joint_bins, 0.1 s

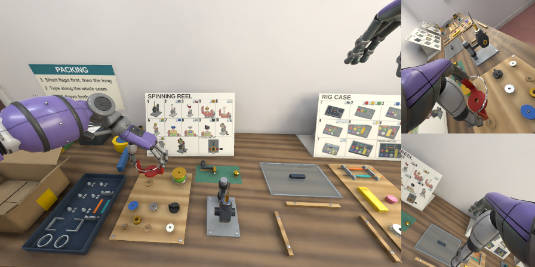R joints 137 58 -64 88 -100 100 -153, 530 -325 458, 0 0 -100, 100 0 0, 96, tips 15 -12 123, 21 106 124, 4 106 125, -13 107 122. L joints 112 49 -90 76 124 -69 -72, 548 200 137, 1 -2 -100, -1 100 -2, 84, tips 15 0 125, 23 -99 125, 7 -99 125, -10 -42 56. Torso joints 417. Base. Head 3 34. Camera 180 5 517, 82 4 -56, 5 -100 0

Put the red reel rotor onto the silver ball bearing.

129 128 128 127 128 129 128 255 128 128 128 128 128 128 128 128 128 128 128 128 136 129 128 139 127 128 142 184 128 128 128 128 128 128 128 128 128 128 128 128 127 128 128 128 128 128
